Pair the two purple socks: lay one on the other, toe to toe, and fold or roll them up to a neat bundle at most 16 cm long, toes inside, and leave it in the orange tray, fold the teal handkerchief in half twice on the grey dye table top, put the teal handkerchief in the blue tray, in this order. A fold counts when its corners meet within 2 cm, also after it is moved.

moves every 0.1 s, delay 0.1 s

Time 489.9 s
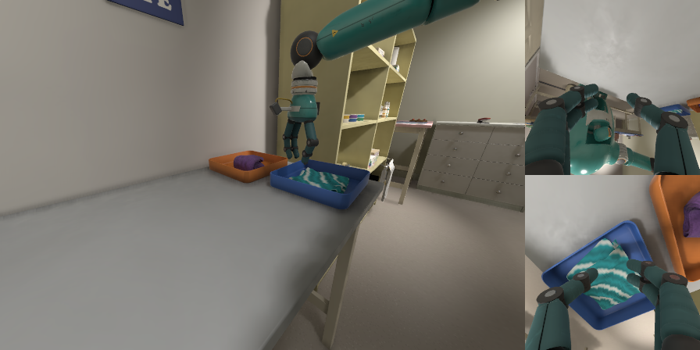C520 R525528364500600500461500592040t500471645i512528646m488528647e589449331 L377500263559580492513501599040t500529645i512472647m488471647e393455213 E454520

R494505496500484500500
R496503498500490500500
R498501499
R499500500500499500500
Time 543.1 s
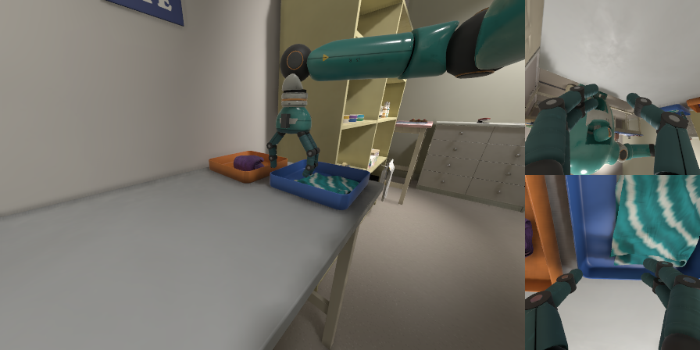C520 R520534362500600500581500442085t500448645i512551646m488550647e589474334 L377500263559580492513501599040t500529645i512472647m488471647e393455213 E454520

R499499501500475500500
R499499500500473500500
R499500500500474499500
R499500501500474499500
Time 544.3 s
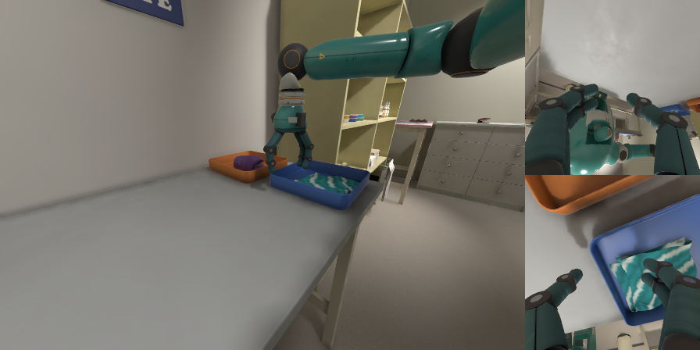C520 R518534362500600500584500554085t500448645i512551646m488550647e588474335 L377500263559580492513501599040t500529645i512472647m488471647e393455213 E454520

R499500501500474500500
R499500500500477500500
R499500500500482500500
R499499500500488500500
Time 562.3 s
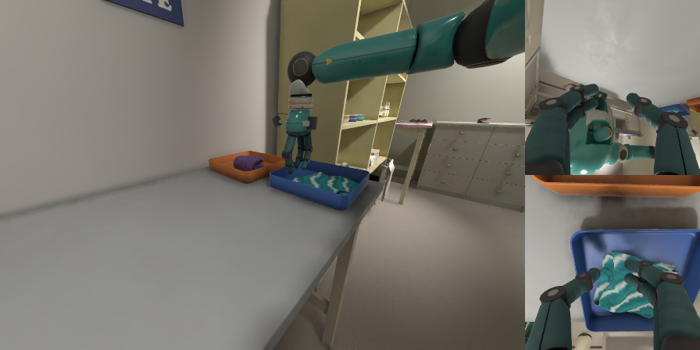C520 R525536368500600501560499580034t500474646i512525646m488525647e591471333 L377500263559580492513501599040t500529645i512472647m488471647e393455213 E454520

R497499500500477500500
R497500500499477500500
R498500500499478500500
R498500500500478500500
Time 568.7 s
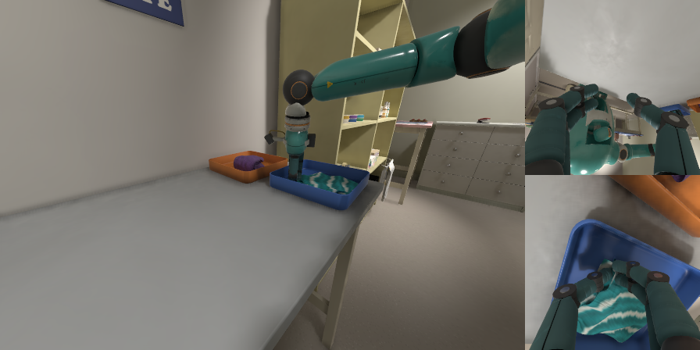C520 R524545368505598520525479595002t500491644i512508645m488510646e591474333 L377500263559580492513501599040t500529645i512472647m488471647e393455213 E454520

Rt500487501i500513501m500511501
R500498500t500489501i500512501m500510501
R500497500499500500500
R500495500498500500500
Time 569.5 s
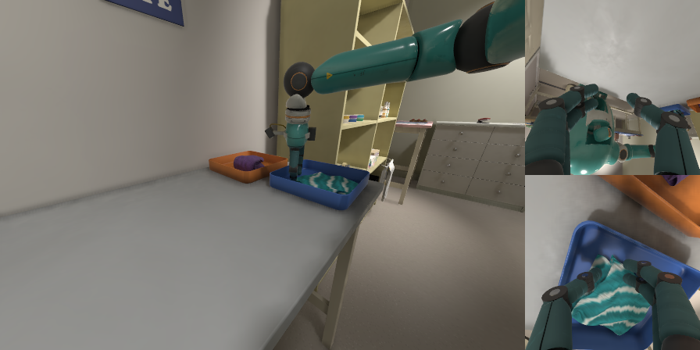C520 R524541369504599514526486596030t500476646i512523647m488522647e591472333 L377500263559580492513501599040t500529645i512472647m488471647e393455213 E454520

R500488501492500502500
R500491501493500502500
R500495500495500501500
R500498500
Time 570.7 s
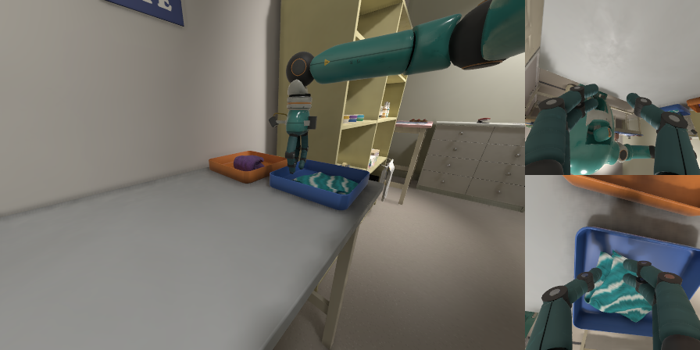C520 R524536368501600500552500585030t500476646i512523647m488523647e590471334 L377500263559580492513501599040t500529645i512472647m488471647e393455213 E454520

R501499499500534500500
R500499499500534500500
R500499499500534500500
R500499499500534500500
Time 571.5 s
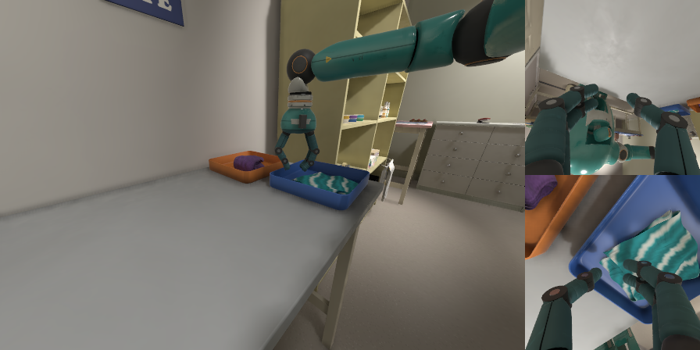C520 R524535367501600500600499493030t500476646i512523647m488523647e590470334 L377500263559580492513501599040t500529645i512472647m488471647e393455213 E454520

R500499498500534501500
R500500499500534500500
R500500499500534500500
R500500499500535500500
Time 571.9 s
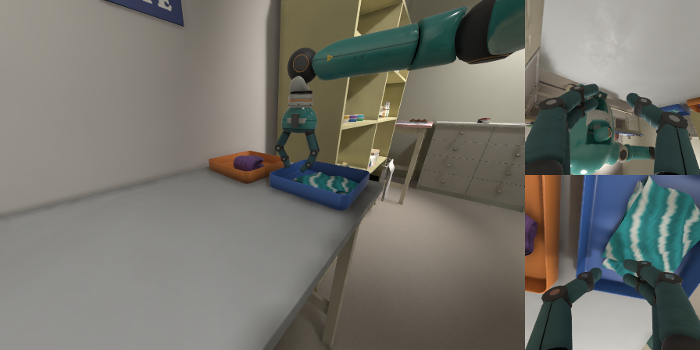C520 R525534367500600500587500451030t500476646i512523647m488523647e591469333 L377500263559580492513501599040t500529645i512472647m488471647e393455213 E454520

R500500499499535500500
R499500499499534501500
R499500499500534501500
R500500498500534500500
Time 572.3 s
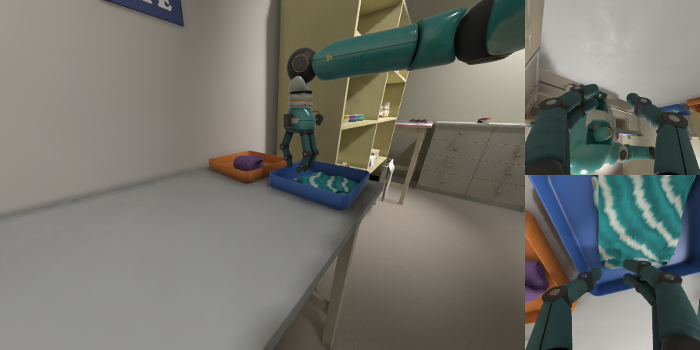C520 R524534366500600500551500414030t500476646i512523647m488523647e591469333 L377500263559580492513501599040t500529645i512472647m488471647e393455213 E454520

R500501499500534500500
R500501499500534500500
R500501499500534500500
R500500499499534500500
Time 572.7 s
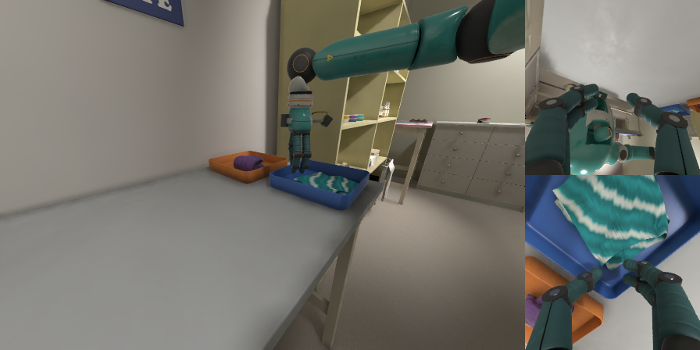C520 R524535366500600500502500400030t500476646i512523647m488523647e591469333 L377500263559580492513501599040t500529645i512472647m488471647e393455213 E454520

R500500499499535500500
R500500499500534500500
R500500498500533500500
R500500499500531501500
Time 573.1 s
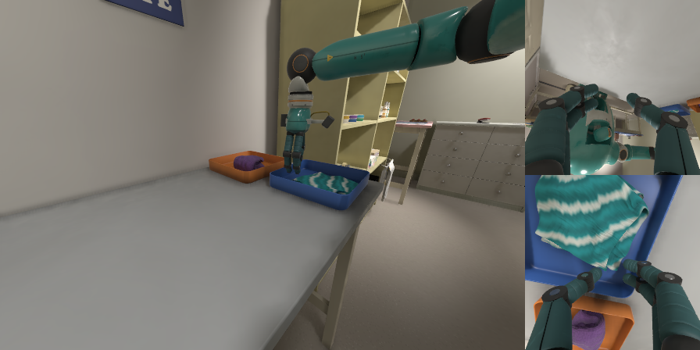C520 R524535365500600500452500412030t500476646i512523647m488523647e591469333 L377500263559580492513501599040t500529645i512472647m488471647e393455213 E454520

R500500499500523501500e502502499
R500500499500514500500
R500501500500507500500
hold
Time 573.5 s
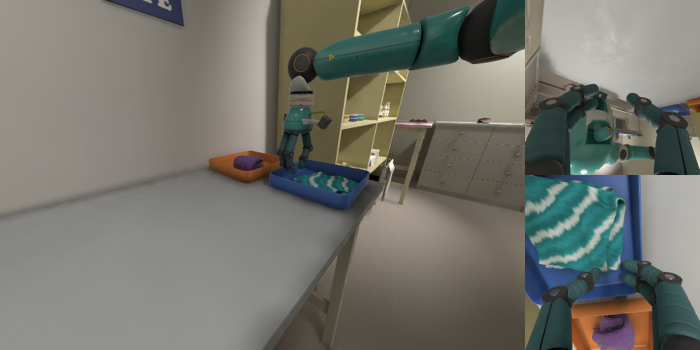C520 R524535365500600500425500434030t500476646i512523647m488523647e592469333 L377500263559580492513501599040t500529645i512472647m488471647e393455213 E454520

R500500500
hold
Rt500504500i500495500m500495500
R500501500t500505500i500494500m500494500
R500502500500499499500t500505500i500494500
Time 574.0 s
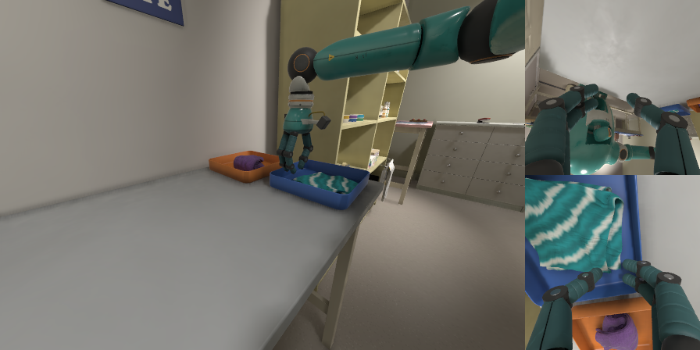C520 R524535365500600500423500436026t500478646i512521647m488520647e592469333 L377500263559580492513501599040t500529645i512472647m488471647e393455213 E454520

R500503501501498498500t500505500i500495500m500495500
R500503501t500503499i500497499m500497499
R500504501501498499500t500502500i500498500m500498500
R500505501501497498500t500503499i500497499m500497499
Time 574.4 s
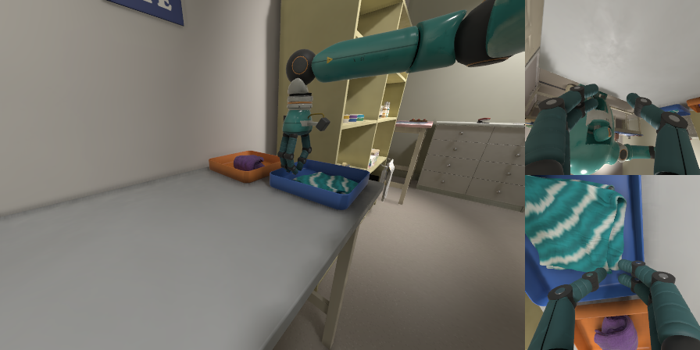C520 R524536365502600501425502434015t500484645i512515647m488515646e591470333 L377500263559580492513501599040t500529645i512472647m488471647e393455213 E454520

R499505501501497498500t500499500i500499500m500501500
R499505501502498499500t500500501m500500501
R500507500501498499500m500501500
R501508500t500501500
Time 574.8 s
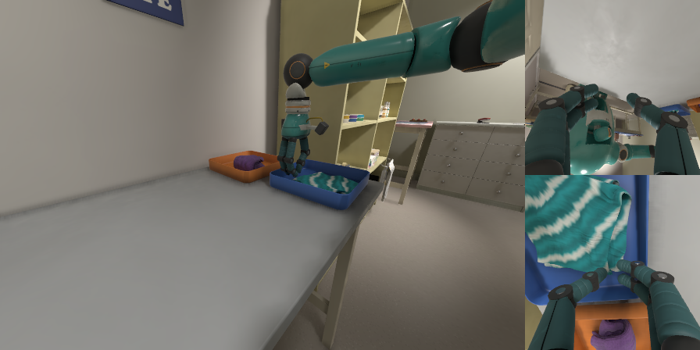C520 R524538366504600503428505431014t500484646i512514646m488515647e590472334 L377500263559580492513501599040t500529645i512472647m488471647e393455213 E454520

R500509501
R500509500
R500507500
R500504500501500500500
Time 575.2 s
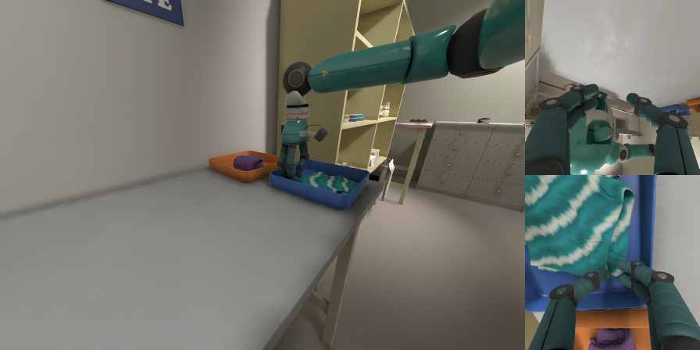C520 R524542366504600503428505431013t500485645i512514646m488515646e590474334 L377500263559580492513501599040t500529645i512472647m488471647e393455213 E454520

hold
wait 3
R500501500
R500502500
R500503500
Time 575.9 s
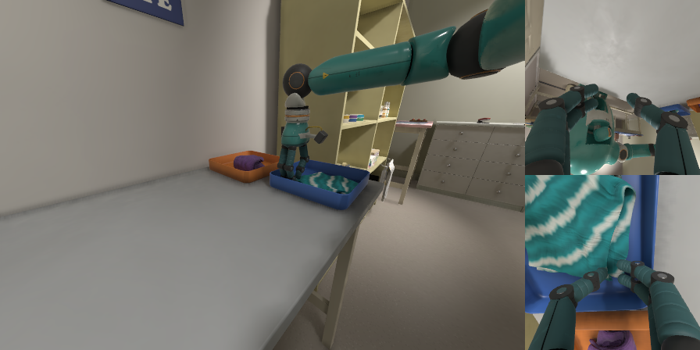C520 R524543366504600504428506431013t500485645i512514646m488515646e590475334 L377500263559580492513501599040t500529645i512472647m488471647e393455213 E454520

R500503500
R500503500
R500503500
R500503500
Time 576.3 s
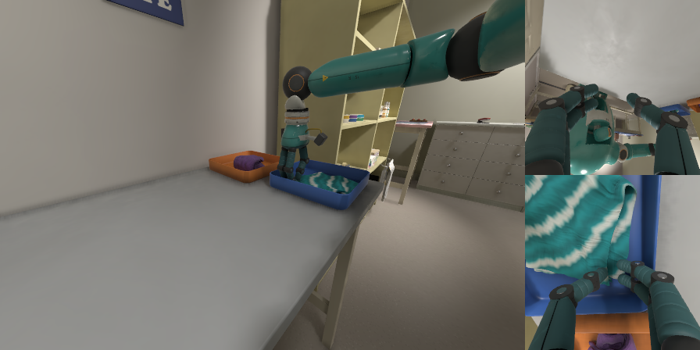C520 R524544366504600504428505431013t500485645i512514646m488515646e590475334 L377500263559580492513501599040t500529645i512472647m488471647e393455213 E454520

R500503500
R500503500
R500504500
R500504500
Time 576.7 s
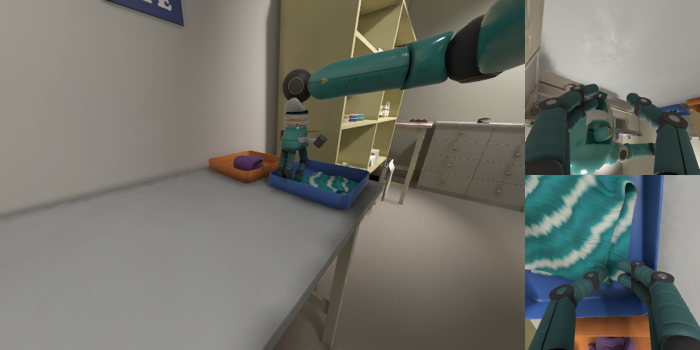C520 R524545366504600504428506431013t500485645i512514646m488515646e589476334 L377500263559580492513501599040t500529645i512472647m488471647e393455213 E454520

R500504500
R500500500t500499501
hold
Rt500499501
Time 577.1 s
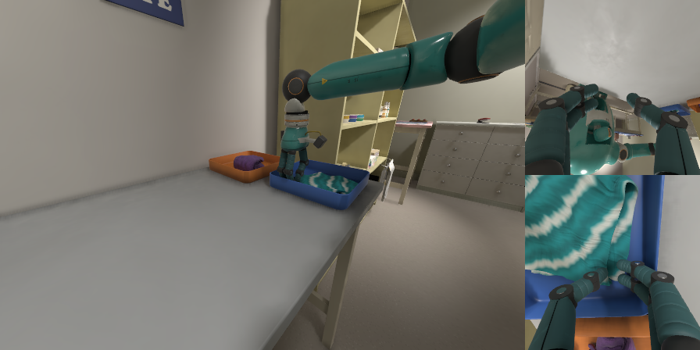C520 R524545366504600504428506431013t500485645i512514646m488515646e589476334 L377500263559580492513501599040t500529645i512472647m488471647e393455213 E454520

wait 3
R500501501t500499500
R501502502501499499500
R502502502503499498500
R502502502503500497500t500498501
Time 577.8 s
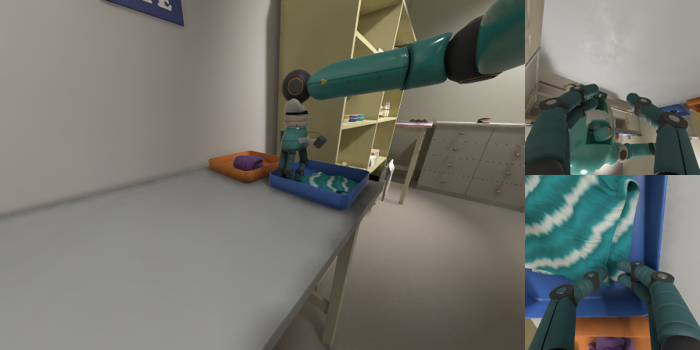C520 R524545366505600505429507430012t500485645i512514646m488515646e589476334 L377500263559580492513501599040t500529645i512472647m488471647e393455213 E454520

R502503502502500497500
Rt500498501
Ri500501501m500500501
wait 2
Ri500502501
Rt500504500i500497500m500496500
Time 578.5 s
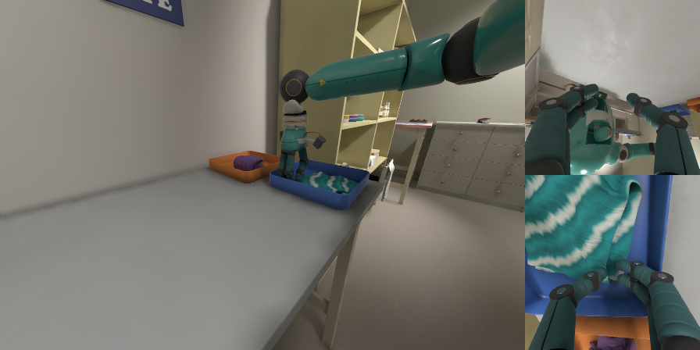C520 R525545367508599508429511430012t500484646i512513646m488514646e589477335 L377500263559580492513501599040t500529645i512472647m488471647e393455213 E454520

R502504501501501499500t500505500i500496500m500495500
R502504501502501498500t500505500i500496500
R502504501t500506500i500496501m500496501
R502504501501500499500t500506500i500496501m500496501
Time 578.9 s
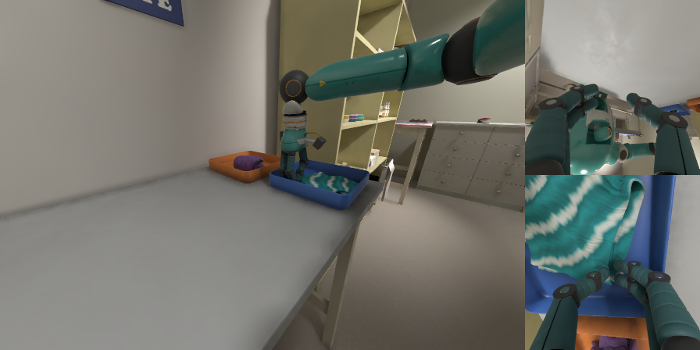C520 R525545367509599510429514431004t500488646i512510646m488509646e588477335 L377500263559580492513501599040t500529645i512472647m488471647e393455213 E454520

Rt500501499i500496500m500495500
Ri500495500m500494500
Ri500495500m500494500
Ri500495500m500495500
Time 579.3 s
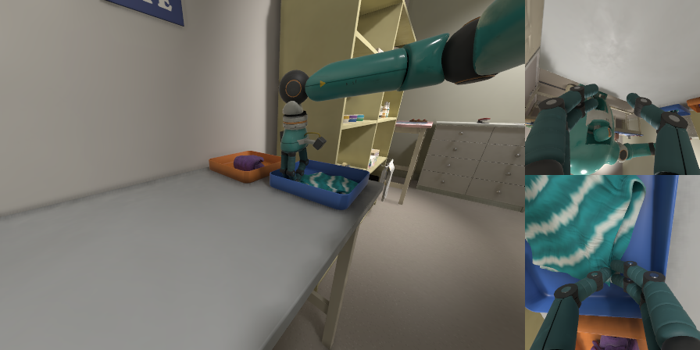C520 R525545368510599511429515431000t500489645i512505647m488504647e588477335 L377500263559580492513501599040t500529645i512472647m488471647e393455213 E454520

Rt500504499i500498499m500497499
Rt500511496i500494497m500493496
Rt500517493i500490495m500489494
Rt500517492i500489494m500488493
hold
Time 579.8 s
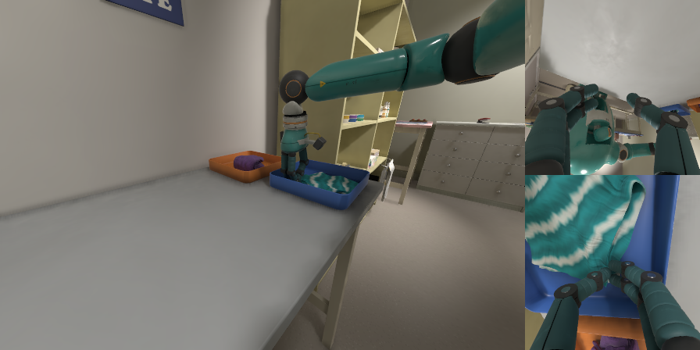C520 R525546368510599511429515431000t500490645i512502646m488501646e588477335 L377500263559580492513501599040t500529645i512472647m488471647e393455213 E454520

Rm500489494
hold
hold
hold
R501500500
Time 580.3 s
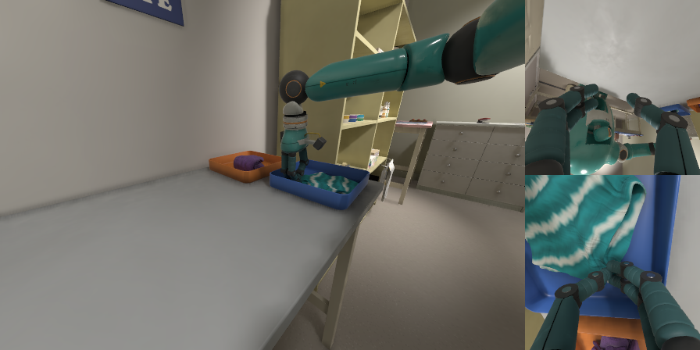C520 R525546368510599511429515431000t500491645i512500645m488501646e588477335 L377500263559580492513501599040t500529645i512472647m488471647e393455213 E454520

R501497500m500490495
R500496500t500504497i500500499m500499498
R500495500t500491501i500514502m500514502
R500496500t500482502i500521502m500520501
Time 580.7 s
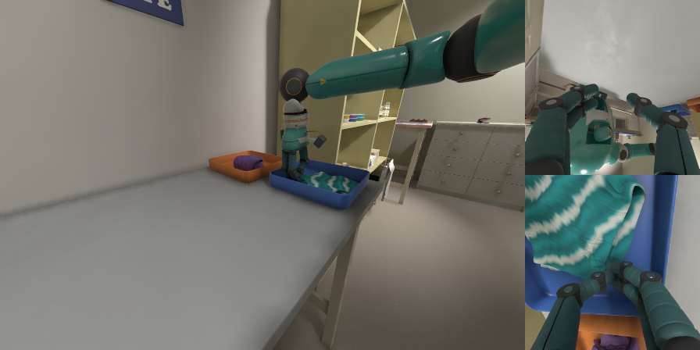C520 R526544367510599510429515431000t500495643i512500644m488500645e589476334 L377500263559580492513501599040t500529645i512472647m488471647e393455213 E454520

Rt500482503i500521503m500518502
R500498500i500514501m500514501
R500498500
R500497500t500498500
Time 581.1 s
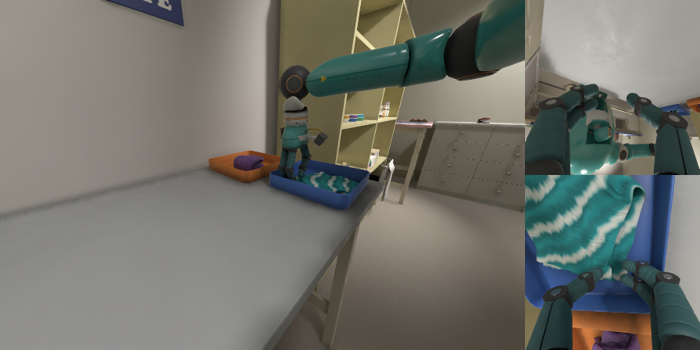C520 R526543368510599510429514431026t500477645i512521647m488520646e589475334 L377500263559580492513501599040t500529645i512472647m488471647e393455213 E454520

R500497500i500501500m500502500
R500495500499500501500
R499493500498500502500
R498491502497500503500
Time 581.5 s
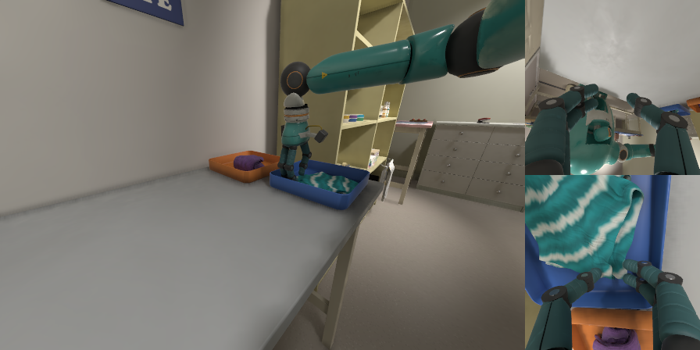C520 R526541368509599509429513431030t500476645i512523647m488523646e589474334 L377500263559580492513501599040t500529645i512472647m488471647e393455213 E454520

R498490505496500503500
R496489507496500504500
R494489508496500504500
R494491508496500504500
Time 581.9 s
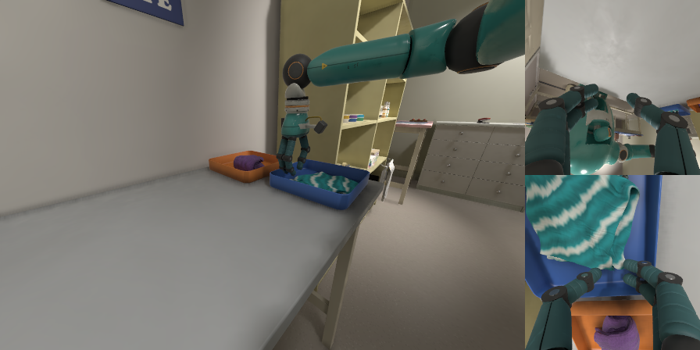C520 R524537370504600504428505431030t500476645i512523647m488523646e589473334 L377500263559580492513501599040t500529645i512472647m488471647e393455213 E454520

R495494506497500503500
R497497503498499502500
hold
hold
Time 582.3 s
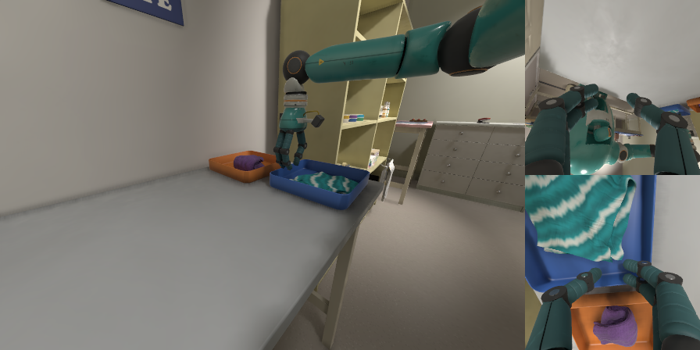C520 R522534372500600500429500430030t500476645i512523647m488523646e587473335 L377500263559580492513501599040t500529645i512472647m488471647e393455213 E454520

hold
R501500501500501500500t500491500i500509500m500509500
R503500502499501499500t500483500i500517500m500517500
R505500503499501499500t500478500i500522500m500522500
R506500503498501499500
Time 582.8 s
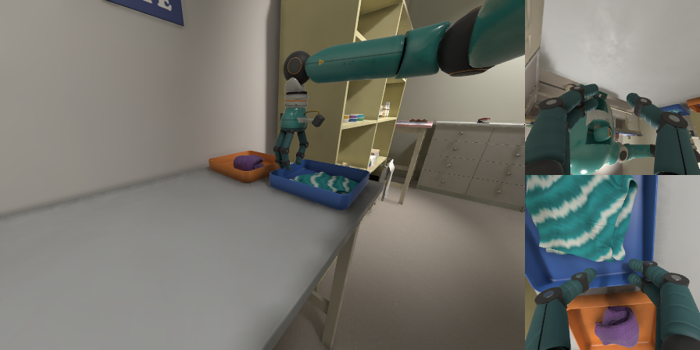C520 R523534372501600499428500431053t500464646i512534647m488534647e587473335 L377500263559580492513501599040t500529645i512472647m488471647e393455213 E454520

R507500504498502499500
R507500504498502498500m500504500
R508500504498502498500
R507500505498501499500
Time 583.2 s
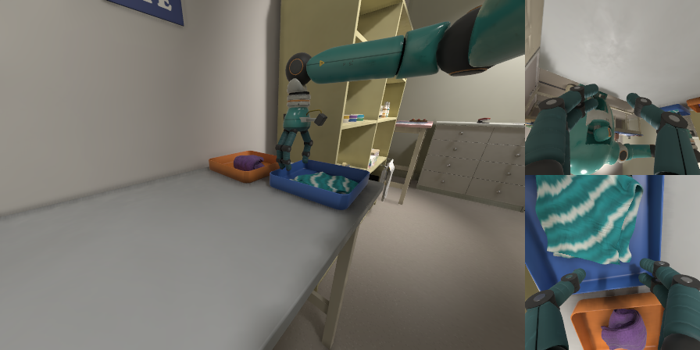C520 R526534374503600496426499432077t500452645i512546647m488546647e587473335 L377500263559580492513501599040t500529645i512472647m488471647e393455213 E454520

R507500505498501499500
R507500504497502498500
R508500504497502498500
R508500504498502499500
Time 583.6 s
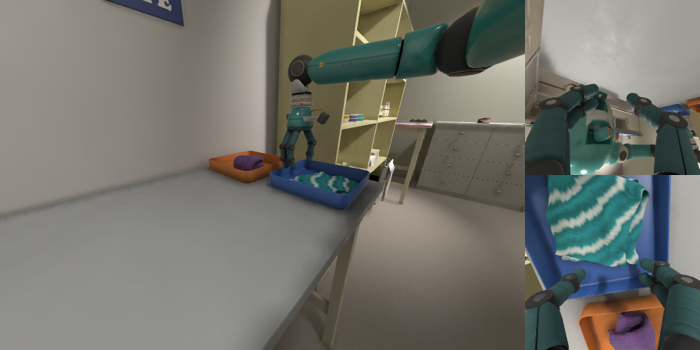C520 R529534376504600492425498434077t500452645i512546647m488547647e587473336 L377500263559580492513501599040t500529645i512472647m488471647e393455213 E454520

R508500504498502499500
R508500504498501498500
R507500504498501498500
R507500505498502498500
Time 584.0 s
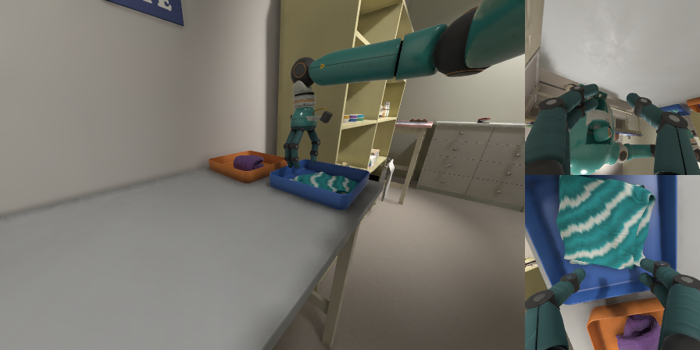C520 R533534377506599489423498436077t500452645i512546647m488547647e586473336 L377500263559580492513501599040t500529645i512472647m488471647e393455213 E454520

R507500504498502498500
R507500504498501499500
R505500503498501499500
R503500502
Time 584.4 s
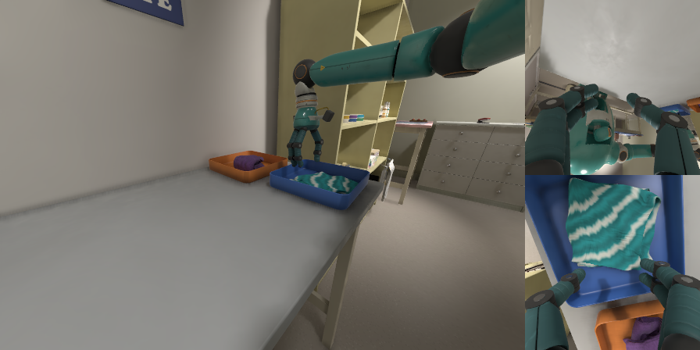C520 R536534379508599485422497438077t500452645i512546647m488547647e585474336 L377500263559580492513501599040t500529645i512472647m488471647e393455213 E454520

hold
hold
R500500500
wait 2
R500502500
R500504500
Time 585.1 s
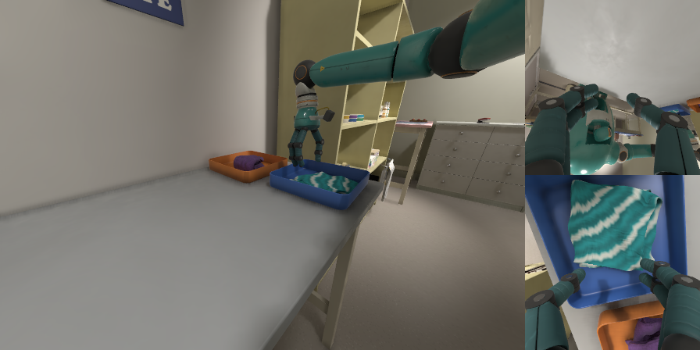C520 R536534379508598485421497438077t500452645i512546647m488547647e585474336 L377500263559580492513501599040t500529645i512472647m488471647e393455213 E454520

R499507500
R499509500500499500500
R499510499500498500500
R499511499
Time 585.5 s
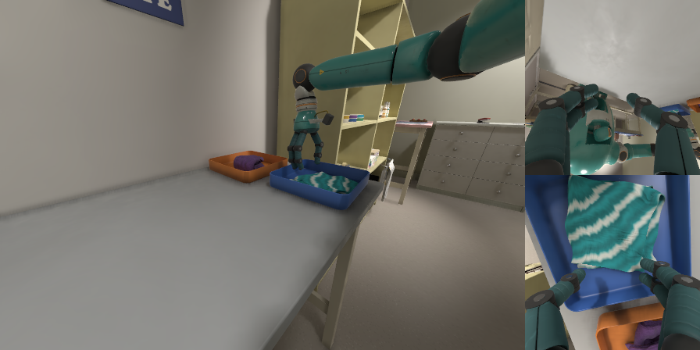C520 R536537379508598485422497438077t500452645i512546647m488547647e585475336 L377500263559580492513501599040t500529645i512472647m488471647e393455213 E454520

R499511500500499500500
R500510500500499500500
R500507500
R500505500
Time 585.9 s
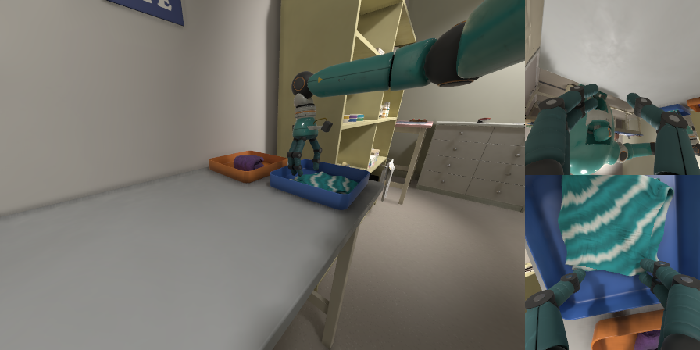C520 R536541379509598485423497436077t500452645i512546647m488547647e584478336 L377500263559580492513501599040t500529645i512472647m488471647e393455213 E454520

hold
hold
hold
R500501499m500499500
R500503499t500501500i500499500m500500499
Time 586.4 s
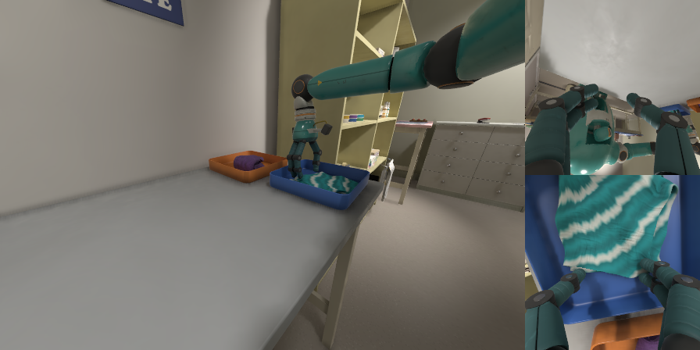C520 R536543379509598485423497436077t500452645i512546647m488547647e584478336 L377500263559580492513501599040t500529645i512472647m488471647e393455213 E454520

R500504499t500505500i500497500m500497500
R500504499t500502500i500498500m500498500
R500504499t500504500i500497500m500496500
R500503500t500499500i500499500m500499500
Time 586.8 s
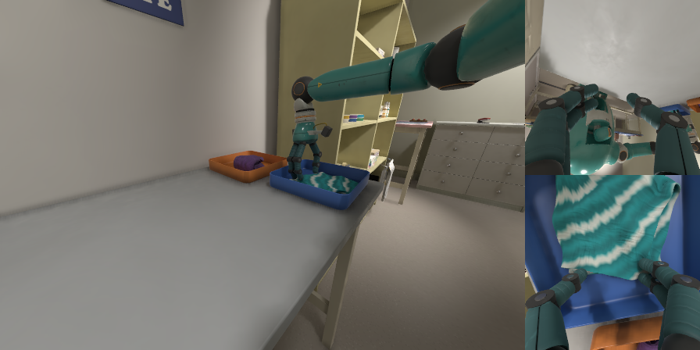C520 R536544379509598485423497436073t500455645i512545647m488545647e584479336 L377500263559580492513501599040t500529645i512472647m488471647e393455213 E454520

R500502500i500501500m500501500
Ri500501500m500501500
Rm500501500
hold
Rt500499500
Rm500501500
hold
R500501500
R500501500501499499500t500499500
hold
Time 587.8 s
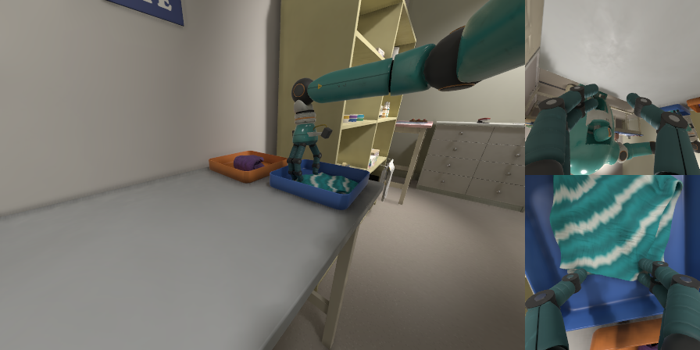C520 R536545379509598485423497436073t500455645i512544647m488544646e584479336 L377500263559580492513501599040t500529645i512472647m488471647e393455213 E454520

R500501500500500500500
Rm500501501
hold
Rt500501500
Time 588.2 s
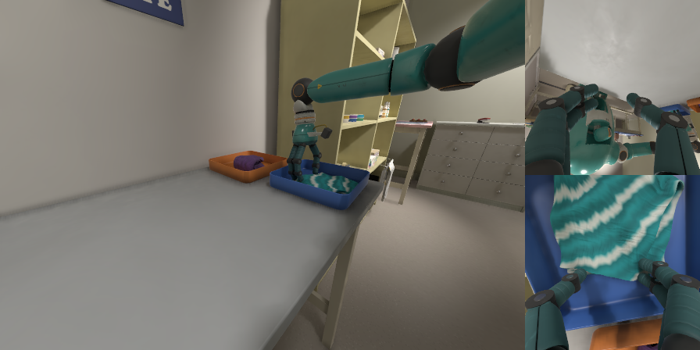C520 R536545379509599486423498436073t500454645i512544647m488544647e584479336 L377500263559580492513501599040t500529645i512472647m488471647e393455213 E454520

hold
Rt500498500i500502500m500504500
R499501499
R498501498t500495500i500504500m500506500
R498501498i500503500m500505500
R498501499t500494500i500504500m500507500
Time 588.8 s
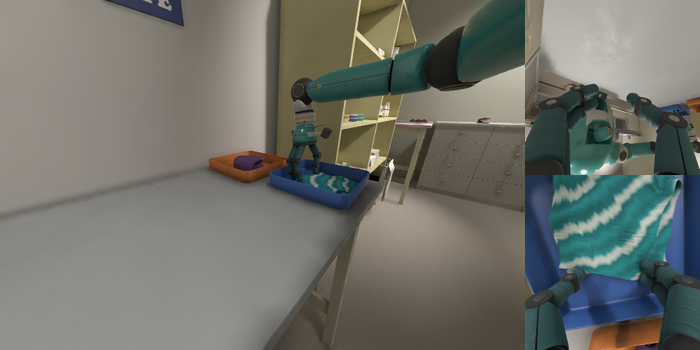C520 R535545378509599486423498436079t500451645i512547647m488548647e584479336 L377500263559580492513501599040t500529645i512472647m488471647e393455213 E454520

R498501499t500497500m500506500
R498501499t500499500
R499501499
hold
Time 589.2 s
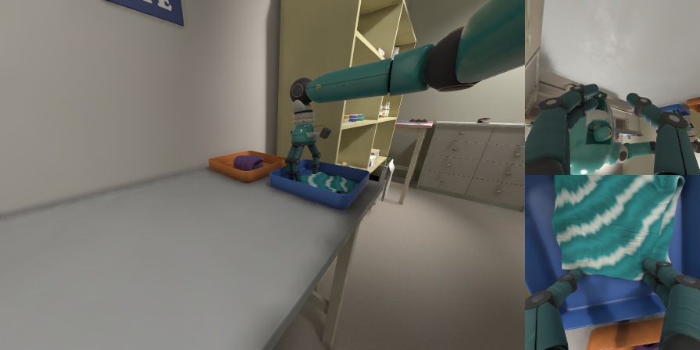C520 R534545378509599485423498436086t500448645i512550647m488552647e584479336 L377500263559580492513501599040t500529645i512472647m488471647e393455213 E454520

hold
Rm500501499
R500502500500501500500
hold
R500501500500500500500m500499500
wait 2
R500499500m500499501
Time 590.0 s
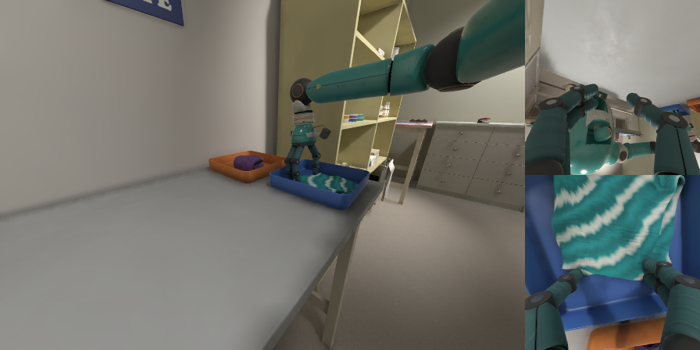C520 R534545378509599485423497436086t500448645i512550647m488552646e584479336 L377500263559580492513501599040t500529645i512472647m488471647e393455213 E454520

R500496500m500498501
R500494500
R500493500t500504500i500496500m500495500
Rt500505500i500495500m500495500
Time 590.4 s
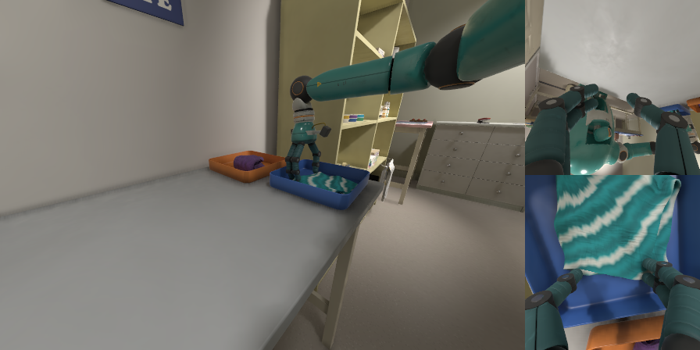C520 R535544378509599485423497436085t500448645i512550647m488551647e584479336 L377500263559580492513501599040t500529645i512472647m488471647e393455213 E454520

R499499500i500495500m500495500
R498500499
Rt500502500m500498500
R499500499t500500501i500498500m500498500
